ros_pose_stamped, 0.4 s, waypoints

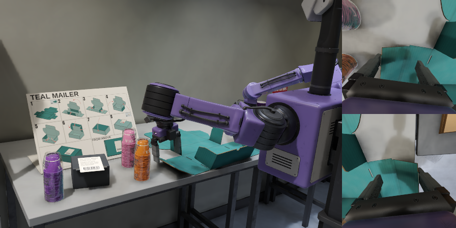R 499 -249 847, 0 15 -99, -1 -99 -15, 94. L 504 221 847, 0 -14 -99, 0 -99 14, 94. Base. Camera -429 1008 1347, 73 -63 -26, -64 -77 5
right_pose: {position: {x: 0.4988, y: -0.2486, z: 0.8472}, orientation: {x: -0.997, y: 0.004, z: -0.001, w: 0.074}}
right_gripper: {position: 0.0940}
left_pose: {position: {x: 0.5037, y: 0.2206, z: 0.8472}, orientation: {x: 0.997, y: -0.002, z: 0.001, w: 0.072}}
left_gripper: {position: 0.0940}
base: {forward: 0.0000, left: 0.0000, turn_left: 0.000}

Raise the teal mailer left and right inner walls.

right_pose: {position: {x: 0.4990, y: -0.2150, z: 0.8751}, orientation: {x: -0.996, y: 0.004, z: -0.002, w: 0.084}}
right_gripper: {position: 0.0700}
left_pose: {position: {x: 0.5029, y: 0.1833, z: 0.8752}, orientation: {x: 0.997, y: -0.002, z: 0.001, w: 0.083}}
left_gripper: {position: 0.0700}
